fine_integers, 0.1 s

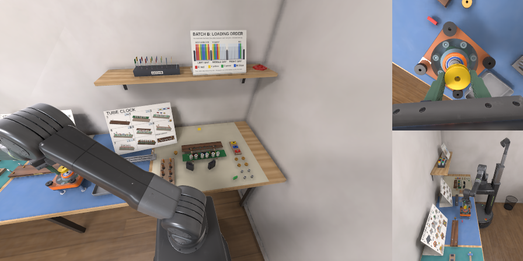R 376 593 143, 0 -1 -100, 70 -72 0, 44. Base. Head -9 41. Camera -86 -9 723, 74 -11 -66, -15 -99 0
37583,59313,14293,29066,11782,-91,4425,0,0,0,-1492,7221

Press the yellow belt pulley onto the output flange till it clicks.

37593,60445,12890,29088,11783,-61,3436,1,-2,0,-1490,7221
